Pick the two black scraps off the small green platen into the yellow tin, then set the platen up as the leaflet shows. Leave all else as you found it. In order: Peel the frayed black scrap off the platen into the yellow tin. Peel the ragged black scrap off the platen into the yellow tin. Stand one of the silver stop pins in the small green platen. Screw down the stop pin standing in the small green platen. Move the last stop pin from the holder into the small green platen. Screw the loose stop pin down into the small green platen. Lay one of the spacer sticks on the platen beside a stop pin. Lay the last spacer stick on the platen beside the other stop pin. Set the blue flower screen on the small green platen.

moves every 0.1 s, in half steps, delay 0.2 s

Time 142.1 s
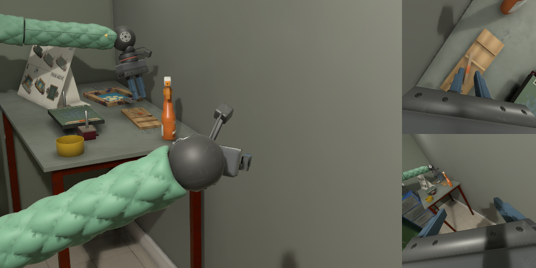C518 R507601524516527595597513480110e378625460 L445643782526594477433500426025e314571748

L499510496
L501520496
L503530493
L503534493
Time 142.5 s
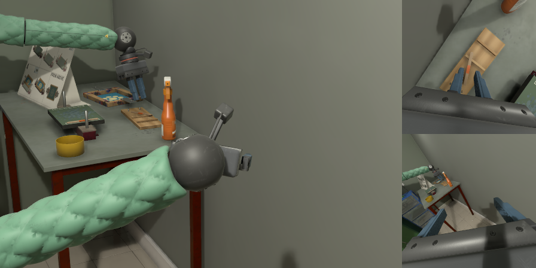C518 R507601524516527595597513480110e378625460 L446645782525594477433500426025e316572748

L501532494
L501526494
L501520494
L501516496
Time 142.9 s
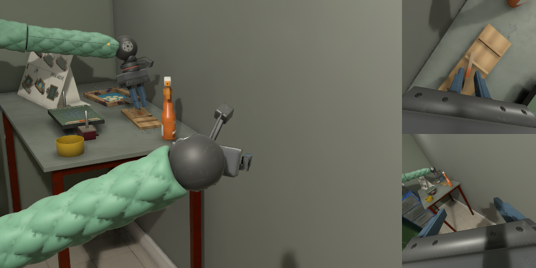C518 R507601525516527595597513480110e378625460 L446652781525594477433500426025e317575746

hold
hold
hold
hold
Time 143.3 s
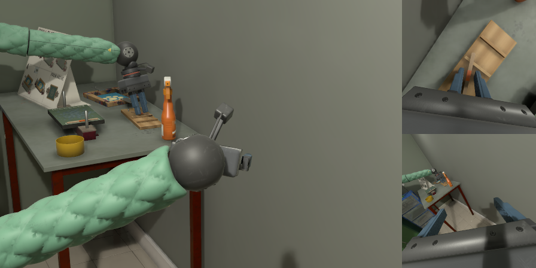C518 R507601525516527595597513480110e378625460 L447657780525594477433500426025e319577745

L498496498500500502482
hold
hold
hold
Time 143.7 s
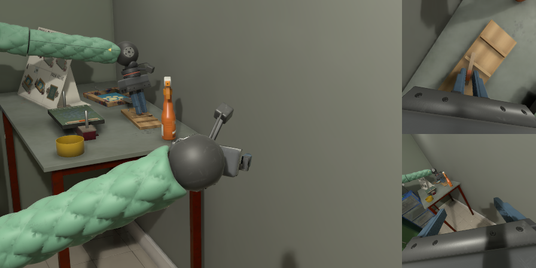C518 R507601525516527595597513480110e378625460 L447657780524594477433499426008e319577745

hold
L498496498502500500497
L498492498
L498478498
L500458498
L499434496500498498500
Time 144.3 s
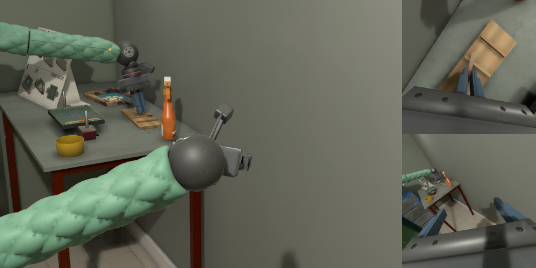C518 R507601525516527595597513480110e378625460 L447655780524595478433500426008e318576745

L491416498500490500500
L467408498500474502500e457466522
L443416499500458502500
L416446500500448502500
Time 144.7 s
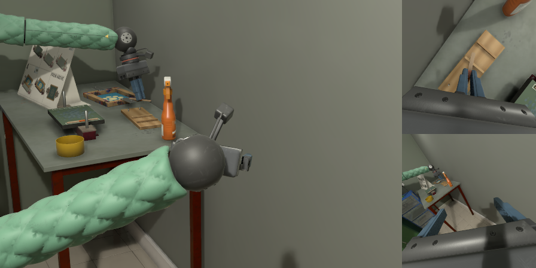C518 R507601525516527595597513480110e378625460 L444639780525595481440500420008e311568750

L404478498500446502500
L402494496500448502500
L400496497500446502500
L402496496500446502500
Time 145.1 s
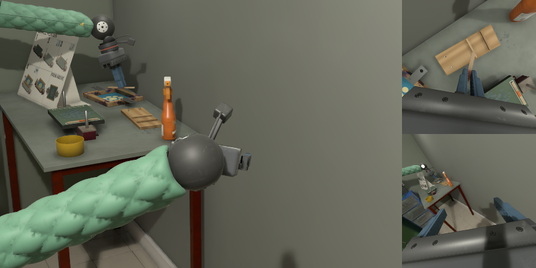C518 R507601525516527595597513480110e378625460 L425632780529595493477500403008e288550757

L399494495500446502500
L399494495498448502500
L395498495498450502500
L387504495499450504500e504372497
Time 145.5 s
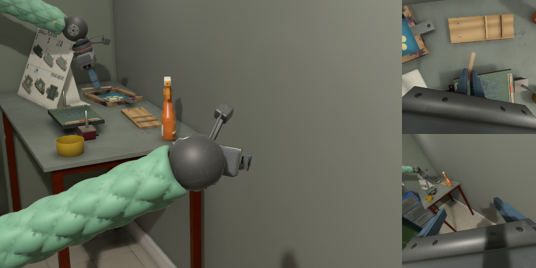C518 R507601525516527595597513480110e379625460 L406632779529596504512501401008e278527761

L407524495498464502500
L436544496498478502500
L465548496
L487538498
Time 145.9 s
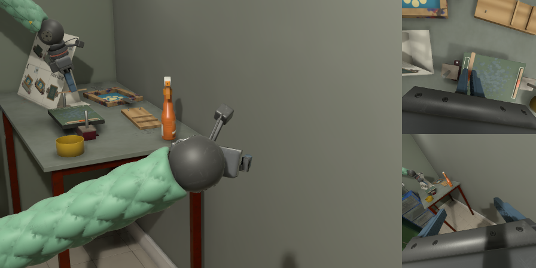C518 R507601524516527595597513479110e379625460 L384638779525596512543500410008e279498761

L498518498500500500500
hold
hold
hold
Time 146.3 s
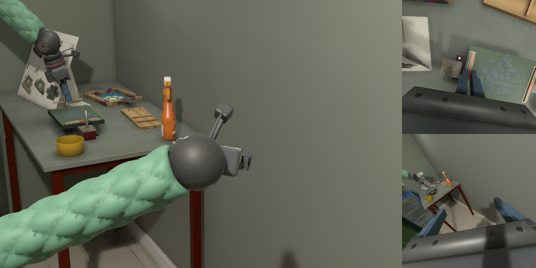C518 R507601525516527595597513480110e379625460 L383644779524596512544500410008e278503761

hold
L498498498
hold
L498498498
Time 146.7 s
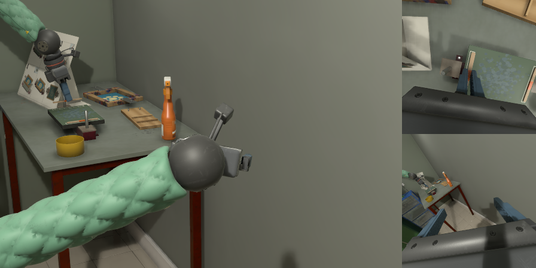C518 R507601524516527595597513480110e379625460 L383644779524596512544500410008e278503761

hold
hold
L499506496
L499518496502500498500
L499524496
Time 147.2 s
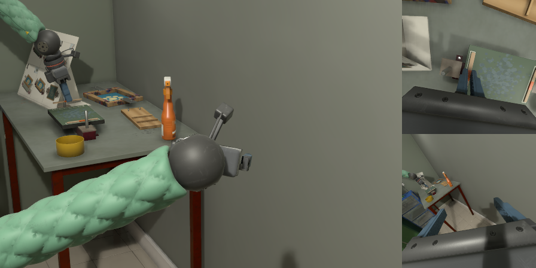C518 R507601525516527595597513480110e379625460 L383644779524596512544500410008e278504761

L500520498
L500510498
hold
L497498496
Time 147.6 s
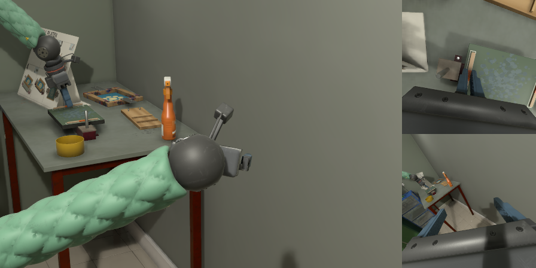C518 R507601525516527595597513480110e379625460 L383649779525596512544500410008e278509762

hold
L498496498
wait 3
L500496498500500500532
hold
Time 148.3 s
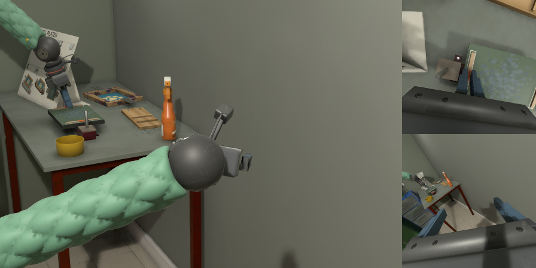C518 R507601525516527595597513480110e379625460 L383649779525596512544500410008e278509762

hold
hold
L498496498
hold
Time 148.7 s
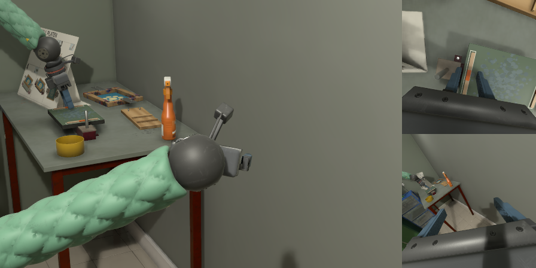C518 R507601525516527595597513480110e379625460 L383649779525596512544500410040e278509762

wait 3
L498484498
L500470498
L504446501502492498500
L512428510501480496500
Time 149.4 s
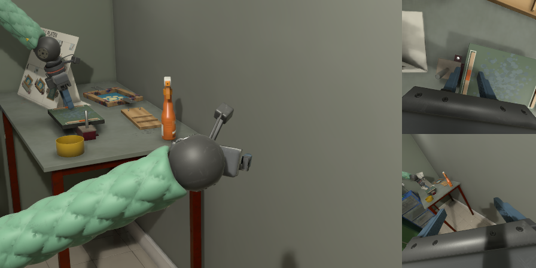C518 R507601525516527595597513480110e379625460 L383648779525596512544500410040e278506762

L539430535505458493500
L568454560507436493500
L576478569509426492500
L568492567511428492500
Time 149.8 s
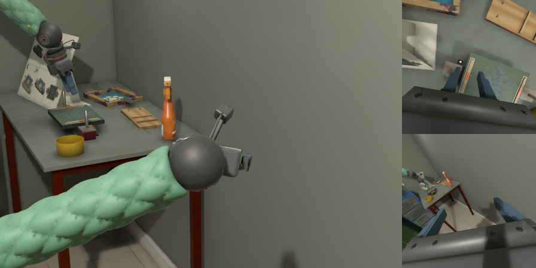C518 R507601524516527595597513480110e379625460 L389635784525595521564500423040e278506762

L563496563511430494500
L557494566513430495500
L552494570516426497500
L536494581516422499500
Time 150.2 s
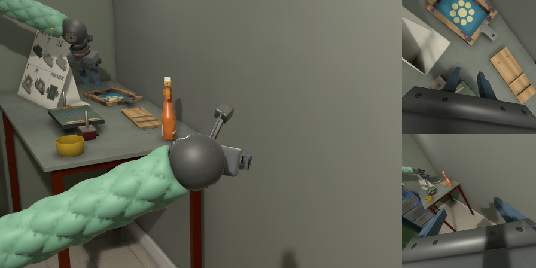C518 R507601525516527595597513480110e379625460 L405633800513592538594500467040e282541759

L516496595516420501500
L481498603517418503500
L445504598515422505500
L438520579511440504500
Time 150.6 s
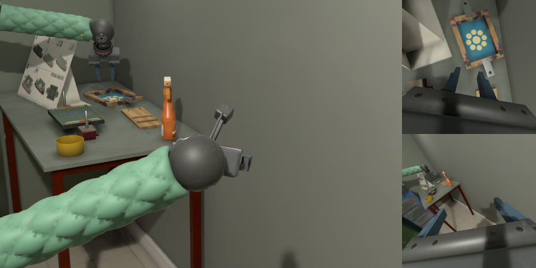C518 R507601525516527595597513480110e379625460 L411633819487587548597500526040e301564753

L453542552507466503500
L473548528505486503500
L488540510
L496522499
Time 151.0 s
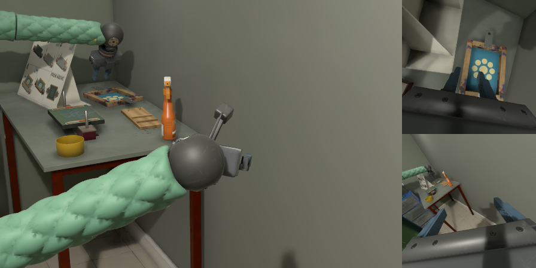C518 R507601524516527595597513479110e379625460 L401639835467583544580500560040e309569750

hold
L498498498
L498496498
hold
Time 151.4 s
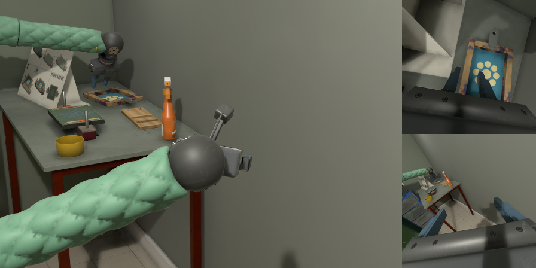C518 R507601524516527595597513480110e379625460 L400644836466583545580500560040e310571749

hold
hold
L498494498
L498492498
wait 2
L496508499
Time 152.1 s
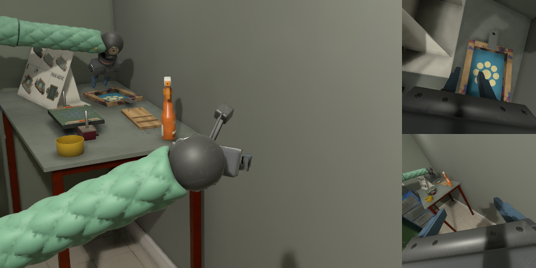C518 R507601525516527595597513480110e379625460 L400644836467583545580500560040e310571750

L492520501500498500500
L489532504
L489540506
L489538504
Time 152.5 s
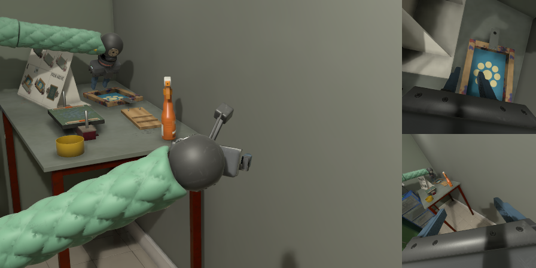C518 R507601525516527595597513480110e379625460 L399647836466583545580500561040e311572749

L490532502e527512491
L494524501e529506492
L496516501e527506493
L496508499e523508494
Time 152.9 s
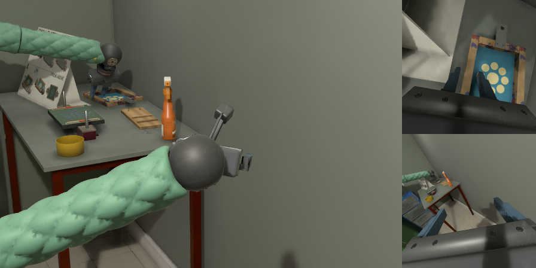C518 R507601525516527595597513480110e379625460 L397656838466583545580500561040e314574747

Le522506496
L498496498
hold
L497496496500498500461
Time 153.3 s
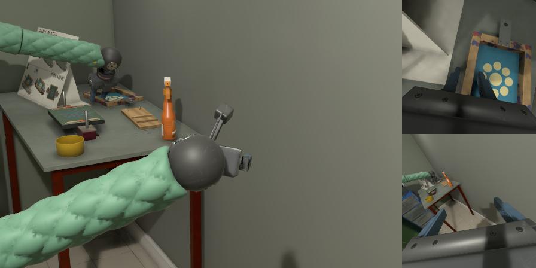C518 R507601525516527595597513480110e379625460 L397658838466583545580500561040e314574747

hold
hold
hold
hold
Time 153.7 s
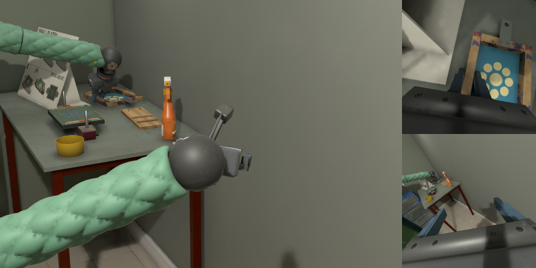C518 R507601525516527595597513480110e379625460 L397659838466583544579500561020e314574747

hold
L500492498
L497480496
L497464494
L499442486
L505428471
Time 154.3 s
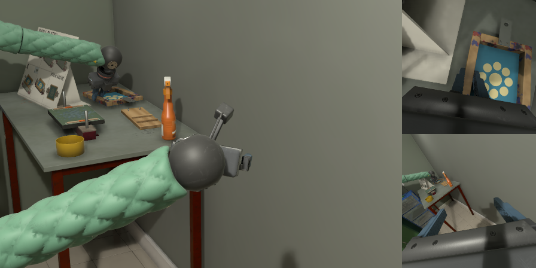C518 R507601525516527595597513480110e379625460 L397656838465583544579501561020e313572748

L515432448500502498500
L525446428500504498500
L533462416500504500500
L535474416500504500500
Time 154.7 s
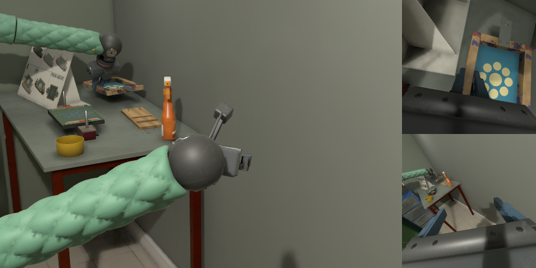C518 R507601524516527595597513480110e379625460 L401643827467583544580500560020e306567752

L538478411502506498500
L536478412502506498500
L532478411500504500500
L527478407500506500500
